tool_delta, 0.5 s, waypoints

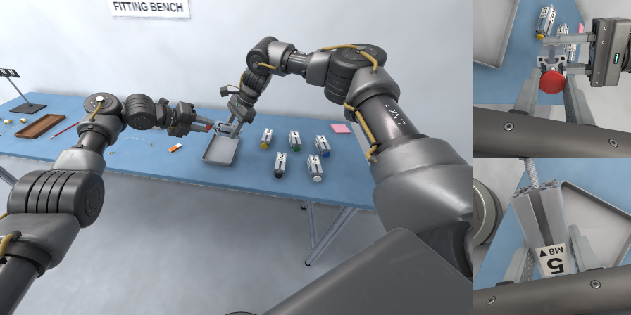R -25 418 582, -43 89 -12, -45 -10 89, 40. L -98 366 539, 75 50 43, 59 -80 -10, 29. Camera 1398, 0 69 72, 100 0 0

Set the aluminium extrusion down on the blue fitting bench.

R499500499500500500460 L501500500500500598511
